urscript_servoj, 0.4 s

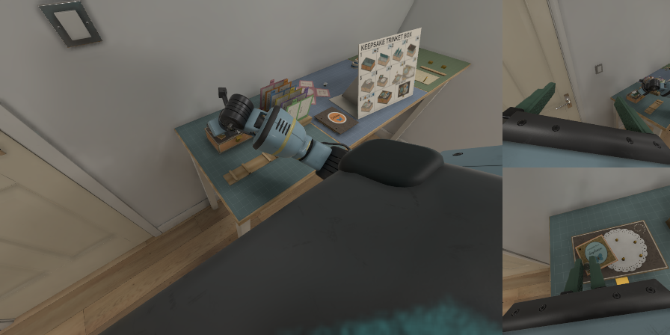R joints 63 29 -36 97 -157 77 35, 649 -234 92, 67 1 -74, 2 -100 0, 13. L joints 49 64 55 123 -77 85 -16, 338 433 551, 87 -48 -7, -47 -79 -39, 110. Torso joints 433. Base. Head -34 53. Camera 161 -42 534, 50 -34 -80, -56 -83 0
servoj([1.1073, 0.5111, -0.6331, 1.6911, -2.7411, 1.3506, 0.6032]) # right
rq_move(225) # right
servoj([0.8481, 1.1107, 0.9555, 2.1471, -1.3383, 1.4784, -0.2773]) # left
rq_move(0) # left
set_torso([0.433])
set_base([0.000, 0.000, 0.0000])
set_head([-0.5993, 0.9204])

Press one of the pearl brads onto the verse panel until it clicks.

servoj([1.0866, 0.5146, -0.6367, 1.6870, -2.7519, 1.3276, 0.6073]) # right
rq_move(254) # right
set_base([0.000, 0.000, -0.0001])
set_head([-0.5977, 0.9198])
